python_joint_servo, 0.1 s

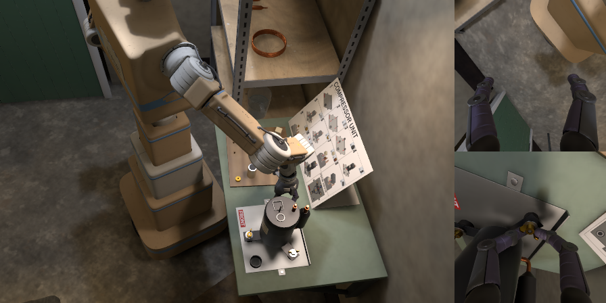R joints 45 63 -85 81 -62 -28 109, 246 -555 846, -10 -30 -95, 99 -7 -8, 15, tips 0 -17 143, 0 15 144. L joints -31 12 -5 66 -4 -30 59, 40 355 643, 7 6 -100, -69 -72 -9, 126, tips 0 74 146, 0 -73 147. Torso joints 660. Base. Camera -283 -980 2181, 29 46 -84, 88 -48 4
right.servo_j([0.792, 1.105, -1.486, 1.410, -1.078, -0.493, 1.901])
right.gripper.move(0.015)
right.move_thumb(0.000, -0.017, 0.143)
right.move_index(0.000, 0.015, 0.144)
left.servo_j([-0.543, 0.205, -0.083, 1.148, -0.067, -0.526, 1.029])
left.gripper.move(0.126)
left.move_thumb(0.000, 0.074, 0.146)
left.move_index(0.000, -0.073, 0.147)
torso.move(0.660)
base.move(0.000, 0.000, 0.000)

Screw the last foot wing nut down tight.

right.servo_j([0.791, 1.109, -1.485, 1.419, -1.080, -0.495, 1.908])
right.gripper.move(0.036)
right.move_thumb(0.000, -0.027, 0.147)
right.move_index(0.000, 0.027, 0.148)
left.servo_j([-0.543, 0.205, -0.083, 1.147, -0.068, -0.524, 1.029])
left.move_thumb(0.000, 0.075, 0.146)
left.move_index(0.000, -0.074, 0.147)
